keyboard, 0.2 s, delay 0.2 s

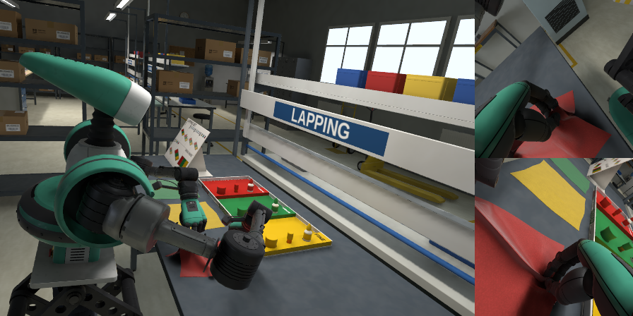R 58 622 1010, 0 100 0, -41 0 91, 0, tips 16 40 123, 24 53 125, 6 52 124, -10 43 56, -22 42 51. L -102 570 944, 1 100 0, -40 1 92, 0, tips 18 -53 119, 24 -65 125, 5 -59 123, -10 -43 56, -22 -41 51. Base. Camera 1491, 3 27 96, 99 -11 0

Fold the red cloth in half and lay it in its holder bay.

R> d1 r9 w1
